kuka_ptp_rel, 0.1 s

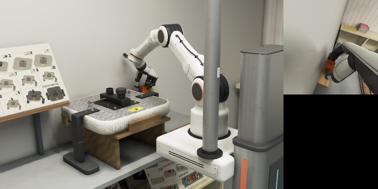R joints 17 52 64 -61 50 98, 835 -337 218, 37 -1 -93, -2 -100 1, 54, tips 21 29 177, 34 104 178, 9 104 178, -14 58 93, -30 55 84. Torso joints 542. Base. Camera -692 1026 748, 72 -64 -27, -67 -74 -3

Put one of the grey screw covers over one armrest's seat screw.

PTP_REL {A1 0.01, A2 -0.90, A3 -0.32, A4 0.58, A5 1.02, A6 -1.55}
